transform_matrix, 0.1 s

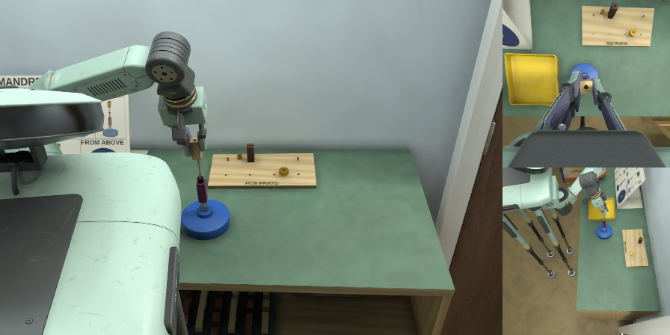R 496 -194 233, 33 -8 -94, -11 -99 4, 18. Base. Camera -387 -277 830, 80 -3 -61, -7 -100 -4
matrix: 0.939 -0.111 0.326 0.496 -0.092 -0.993 -0.075 -0.194 0.332 0.041 -0.942 0.233; gripper: 0.018
base: 0.000 0.000 0.000

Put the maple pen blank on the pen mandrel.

matrix: 0.940 -0.110 0.322 0.498 -0.089 -0.993 -0.079 -0.194 0.329 0.046 -0.943 0.228; gripper: 0.000
